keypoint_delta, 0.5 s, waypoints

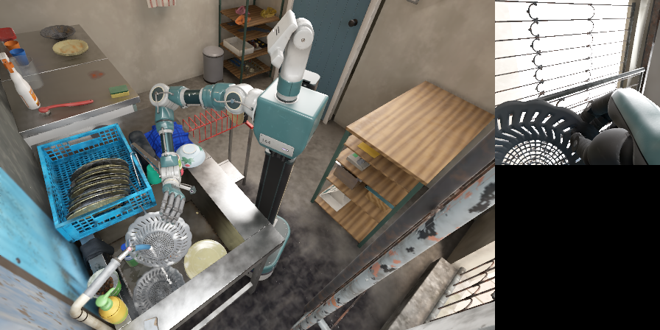R -191 801 432, -19 23 -96, 59 -76 -29, 0, tips 17 59 119, 21 70 125, 4 67 125, -13 64 121, -28 68 109. Base. Camera 1251, 7 75 66, 100 -9 0

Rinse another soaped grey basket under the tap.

R511518479471490506464486506t500513493i499486496m500492497r501499499l500501500 B500500500
